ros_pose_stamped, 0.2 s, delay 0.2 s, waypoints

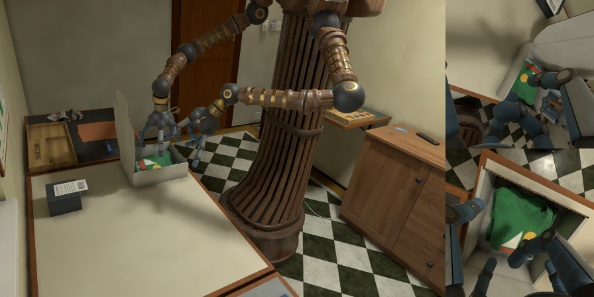R 723 -12 888, 0 -1 -100, 37 93 -1, 161, tips 0 -91 179, -11 0 136, 0 90 179, -83 0 180. L 698 198 1000, 50 -34 -80, 84 -3 54, 29, tips 0 32 177, 146 0 157, 0 -17 179, 26 0 113. Base. Camera 1173 1208 1568, -49 -74 -47, -86 51 9
right_pose: {position: {x: 0.7232, y: -0.0121, z: 0.8884}, orientation: {x: -0.189, y: -0.982, z: 0.003, w: 0.000}}
right_gripper: {position: 0.1612}
right_thumb: {thumb_x: 0.0000, thumb_y: -0.0908, thumb_z: 0.1788}
right_index: {index_x: -0.0105, index_y: 0.0001, index_z: 0.1358}
right_middle: {middle_x: 0.0000, middle_y: 0.0900, middle_z: 0.1789}
right_ring: {ring_x: -0.0832, ring_y: 0.0000, ring_z: 0.1805}
left_pose: {position: {x: 0.6978, y: 0.1983, z: 0.9997}, orientation: {x: 0.713, y: 0.625, z: 0.080, w: 0.306}}
left_gripper: {position: 0.0293}
left_thumb: {thumb_x: 0.0000, thumb_y: 0.0318, thumb_z: 0.1766}
left_index: {index_x: 0.1455, index_y: 0.0000, index_z: 0.1574}
left_middle: {middle_x: 0.0000, middle_y: -0.0172, middle_z: 0.1789}
left_ring: {ring_x: 0.0258, ring_y: 0.0000, ring_z: 0.1135}
base: {forward: 0.0000, left: 0.0000, turn_left: 0.000}

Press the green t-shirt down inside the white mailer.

right_pose: {position: {x: 0.7203, y: -0.0112, z: 0.8789}, orientation: {x: -0.209, y: -0.978, z: 0.002, w: 0.001}}
right_gripper: {position: 0.1607}
right_thumb: {thumb_x: 0.0000, thumb_y: -0.0909, thumb_z: 0.1786}
right_index: {index_x: -0.0189, index_y: 0.0000, index_z: 0.1235}
right_middle: {middle_x: 0.0000, middle_y: 0.0902, middle_z: 0.1790}
right_ring: {ring_x: -0.0891, ring_y: 0.0000, ring_z: 0.1791}
left_pose: {position: {x: 0.6979, y: 0.1984, z: 0.9996}, orientation: {x: 0.713, y: 0.625, z: 0.080, w: 0.306}}
left_gripper: {position: 0.0307}
left_thumb: {thumb_x: 0.0000, thumb_y: 0.0319, thumb_z: 0.1766}
left_index: {index_x: 0.1454, index_y: 0.0000, index_z: 0.1575}
left_middle: {middle_x: 0.0001, middle_y: -0.0172, middle_z: 0.1784}
left_ring: {ring_x: 0.0255, ring_y: 0.0000, ring_z: 0.1129}
base: {forward: 0.0002, left: -0.0005, turn_left: 0.000}
